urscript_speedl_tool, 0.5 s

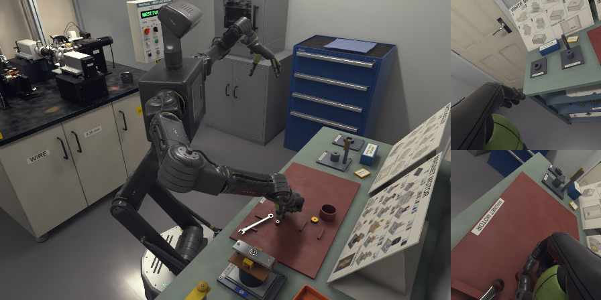R 187 757 786, 0 100 0, 61 0 80, 0, tips 18 35 106, 19 55 108, 7 43 68, -10 40 60, -21 40 54. L 167 469 1376, 0 100 0, -99 0 15, 96, tips 15 12 123, 21 -106 124, 4 -106 125, -13 -107 122, -28 -104 102. Base. Camera 775, -1 53 85, 100 1 0

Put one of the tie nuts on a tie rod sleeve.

speedl(in_tool([0.000, 0.000, -0.014, 0.00, 0.00, 0.00]), a=5) # right
rq_move(255) # right
set_thumb([-0.001, -0.005, 0.002]) # right
set_index([0.000, 0.000, 0.000]) # right
set_middle([0.000, 0.002, -0.001]) # right
set_ring([0.000, 0.004, 0.000]) # right
set_little([-0.002, 0.000, -0.001]) # right
speedl(in_tool([0.000, 0.000, 0.000, 0.00, 0.00, 0.00]), a=5) # left
rq_move(0) # left
set_thumb([0.000, 0.000, 0.000]) # left
set_index([0.000, 0.000, 0.000]) # left
set_middle([0.000, 0.000, 0.000]) # left
set_ring([0.000, 0.000, 0.000]) # left
set_little([0.000, 0.000, 0.000]) # left
set_base([0.000, 0.000, 0.000])
